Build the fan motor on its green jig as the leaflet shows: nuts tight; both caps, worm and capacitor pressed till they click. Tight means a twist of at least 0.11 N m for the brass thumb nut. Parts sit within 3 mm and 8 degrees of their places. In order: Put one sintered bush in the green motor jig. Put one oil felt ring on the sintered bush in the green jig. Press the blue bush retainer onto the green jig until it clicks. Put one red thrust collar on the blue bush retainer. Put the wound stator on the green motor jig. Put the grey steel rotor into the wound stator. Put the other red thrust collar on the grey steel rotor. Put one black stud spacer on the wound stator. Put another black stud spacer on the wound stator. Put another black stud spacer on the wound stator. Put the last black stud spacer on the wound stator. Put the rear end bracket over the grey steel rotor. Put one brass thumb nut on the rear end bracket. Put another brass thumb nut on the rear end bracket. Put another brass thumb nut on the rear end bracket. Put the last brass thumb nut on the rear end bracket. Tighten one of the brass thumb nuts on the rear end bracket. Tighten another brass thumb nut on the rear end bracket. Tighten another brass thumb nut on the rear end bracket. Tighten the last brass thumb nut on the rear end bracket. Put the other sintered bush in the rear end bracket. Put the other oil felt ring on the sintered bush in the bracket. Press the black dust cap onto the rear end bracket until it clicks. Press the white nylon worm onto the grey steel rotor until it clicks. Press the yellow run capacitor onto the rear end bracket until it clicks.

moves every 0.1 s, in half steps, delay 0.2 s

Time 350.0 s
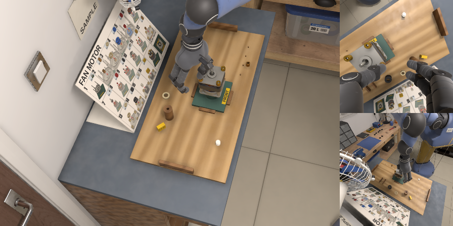C560 R490789441492600497407491463049t500464676i515535678m485535678e597695488

R502508526499594504500t500494502e505506507
R506508525499594504500e502522514
R510508525501596504500e503506506
R510510521500578502500e504490497
R508510509500542502500t500493502e504496499
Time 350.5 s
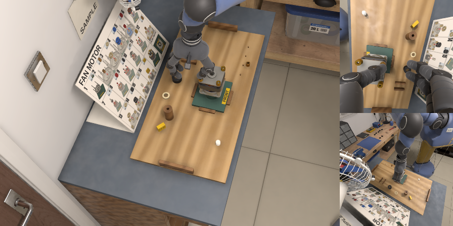C560 R491789448492600503408491538048t500465676i515535678m485535678e597693487

hold
hold
R502508498503502504500t500492502
hold
hold
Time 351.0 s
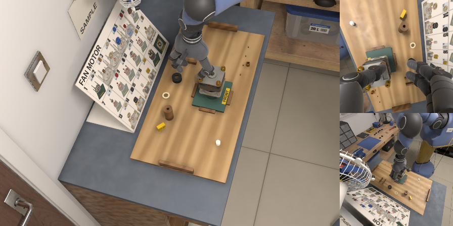C560 R491789449493600504416492554048t500465676i515535678m485535678e597690486

R502500498e503502504
R501492496501496504500t500492502e507482495
R500490486501464504500e510468488
R498492478500428502500e506474489
R499494472500408502500t500499500e503486493
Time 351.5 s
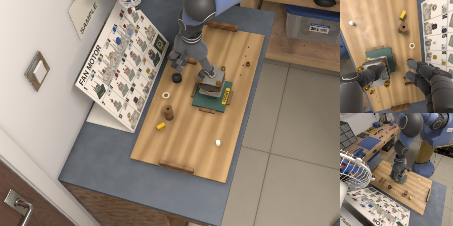C560 R491789448492600504411491545053t500459678i515535678m485535678e599686484

R501496471500402502500t500505499e503490495
R505496471498398500500t500506499e503486491
R511494470498396500500t500505499e502482489
R517496471498396500500t500503499e502480487
R524496474500396500500
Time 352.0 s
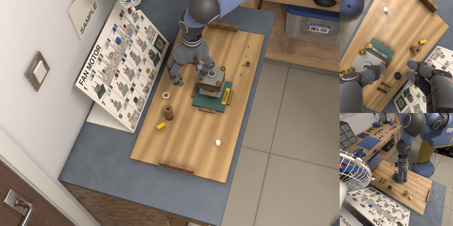C560 R491788440491600496410490458050t500462677i515535678m485535678e600680481

R529498479500396500500
R530496485498400500500
R529496491498408500500
R528496495500412500500e499480484
R530496499500410500500e497478480
